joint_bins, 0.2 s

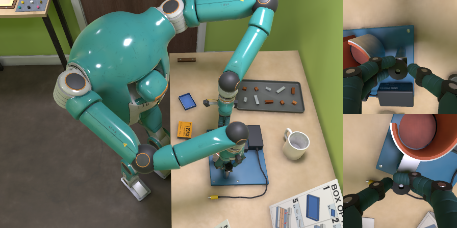R joints 82 15 -49 69 -118 104 170, 510 30 118, -1 0 -100, 33 94 0, 13, tips 0 -19 145, 12 -1 138, -12 24 147. L joints 108 66 -104 126 -93 60 -150, 379 160 116, 7 -5 -100, -62 78 -8, 22, tips 0 20 144, 12 -14 145, -12 -23 147. Torso joints 468. Base. Camera 742 -474 1262, -39 38 -84, 71 70 -2

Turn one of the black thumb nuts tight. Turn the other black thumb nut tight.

128 128 128 128 128 128 128 64 128 122 129 128 142 132 128 132 129 128 128 128 128 128 128 128 85 128 138 128 128 115 128 128 120 127 128 128 128 128
